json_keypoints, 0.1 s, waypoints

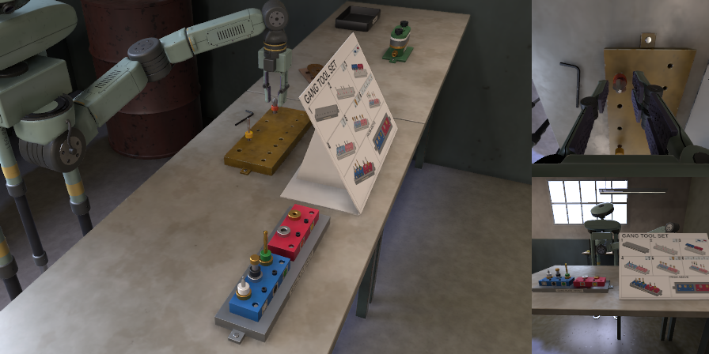R 553 555 78, 0 0 -100, 100 0 0, 32. Base. Camera 1118 -765 767, -34 75 -56, 91 41 -1
{"arm": {"points": [553.2, 555.2, 197.8, 526.7, 555.4, 77.8, 579.2, 555.2, 77.7]}, "base": [0.0, 0.0, 0.000]}

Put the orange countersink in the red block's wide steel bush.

{"arm": {"points": [553.3, 554.4, 176.4, 526.9, 555.3, 56.4, 579.4, 554.7, 56.3]}, "base": [-0.5, -0.1, 0.001]}
